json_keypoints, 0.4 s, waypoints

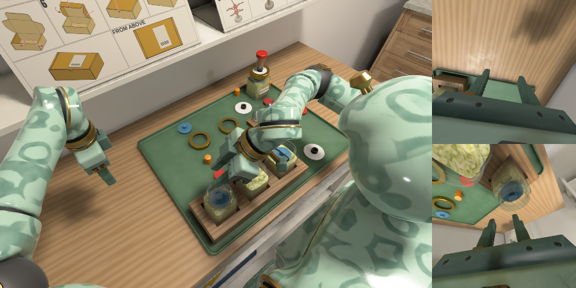R 373 106 175, 32 48 -81, -83 56 0, 36. L 551 320 180, 0 1 -100, 100 -1 0, 60. Base. Camera 135 260 662, 51 -34 -79, -59 -80 -4
{"right": {"points": [333.9, 47.7, 272.5, 396.1, 89.9, 174.9, 349.6, 121.4, 175.0]}, "left": {"points": [550.5, 318.4, 299.7, 590.7, 319.4, 179.8, 510.8, 319.8, 179.7]}, "base": [0.0, 0.0, 0.000]}

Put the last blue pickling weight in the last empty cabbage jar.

{"right": {"points": [460.0, 13.1, 240.8, 530.6, 38.3, 143.0, 493.4, 80.3, 143.1]}, "left": {"points": [551.3, 317.5, 299.7, 591.4, 318.6, 179.8, 511.5, 319.1, 179.7]}}
